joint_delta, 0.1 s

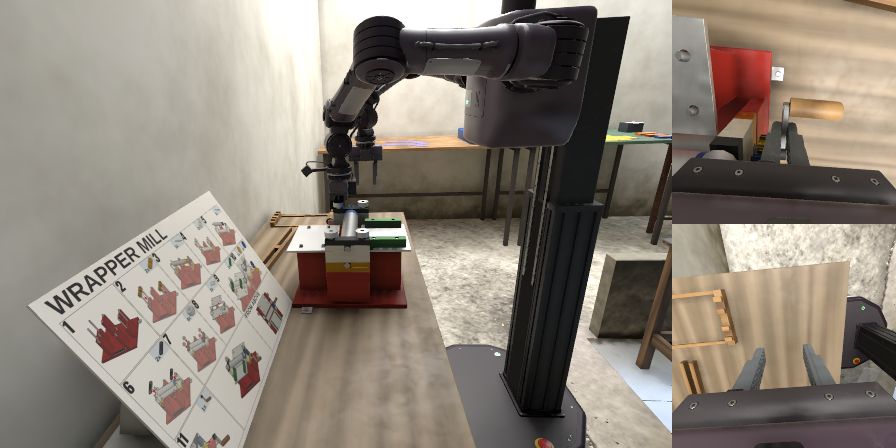R joints 110 61 -124 119 -71 0 -124, 401 -270 151, 0 0 -100, -100 1 0, 47. L joints 95 7 -116 85 -65 7 -13, 472 1 106, 0 0 -100, -1 -100 0, 7. Torso joints 746. Base. Camera 405 954 440, 8 -94 -34, -100 -7 -4

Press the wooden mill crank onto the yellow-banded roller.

R500499500501500500501500 L501501500500499500499515 B500500500
